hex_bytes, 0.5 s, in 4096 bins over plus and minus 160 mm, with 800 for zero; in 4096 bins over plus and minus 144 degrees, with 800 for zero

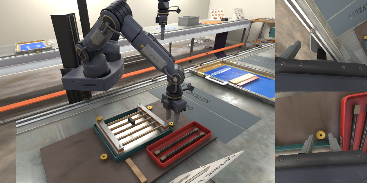R 143 494 626, 0 100 0, 52 0 -86, 39. L 150 213 1111, 0 100 0, -13 0 -99, 110. Base. Camera 544, -1 48 88, 100 3 0

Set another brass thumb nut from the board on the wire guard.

8007F990D7FB7FF805A48800800800800800800000800800800
